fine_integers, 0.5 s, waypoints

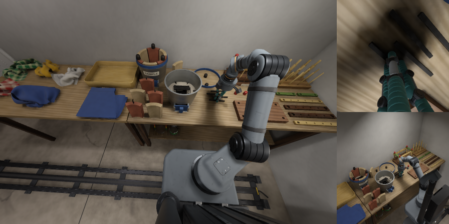R 568 -164 15, 0 0 -100, 100 -5 0, 16. Base. Camera 10 173 674, 54 3 -84, 6 -100 0
56839,-16376,1501,22728,21626,16,1574,0,0,0

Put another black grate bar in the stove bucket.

56951,-13569,15351,22612,21512,238,0,0,-25,0
